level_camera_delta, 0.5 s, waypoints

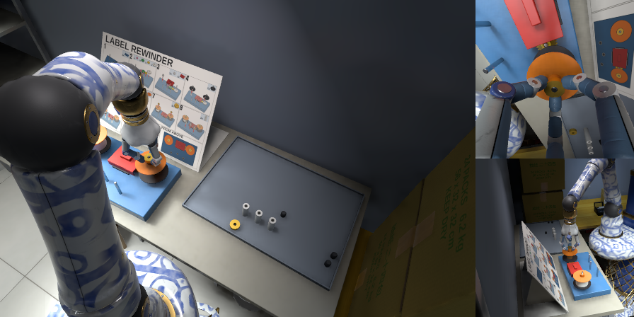R -214 637 488, 0 100 0, 97 0 25, 20, tips 0 -18 146, 16 9 145, -14 9 145. Camera 756, 3 79 61, 100 -4 0

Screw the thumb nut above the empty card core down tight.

R500499500500508500485t500521488i478490487m517476483
